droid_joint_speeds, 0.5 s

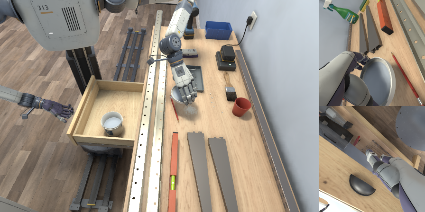R joints 15 57 -106 95 -137 -41 -24, 184 -124 764, 32 89 32, 10 30 -95, 0, tips 64 95 80, 23 80 105, 5 84 111, -13 78 106, -32 69 91. L joints 47 95 -71 130 32 -51 51, 429 436 976, 6 31 -95, -100 7 -4, 96, tips 15 15 121, 21 -111 121, 4 -111 123, -12 -104 122, -28 -103 103. Torso joints 767. Base. Camera 945 122 1602, -59 23 -78, 32 95 4

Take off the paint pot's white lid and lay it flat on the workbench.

[0.00, 0.00, 0.00, 0.00, 0.00, 0.00, 0.00, 1.00, 0.000, 0.000, 0.000, 0.000, 0.000, 0.000, 0.000, 0.000, 0.000, 0.000, 0.000, 0.000, 0.000, 0.000, 0.000, 0.00, 0.01, 0.00, 0.00, 0.00, 0.01, 0.01, 0.00, 0.000, 0.000, 0.000, 0.000, 0.000, 0.000, 0.000, 0.000, 0.000, 0.000, 0.000, 0.000, 0.000, 0.000, 0.000, 0.000, 0.000, 0.000, -0.017]
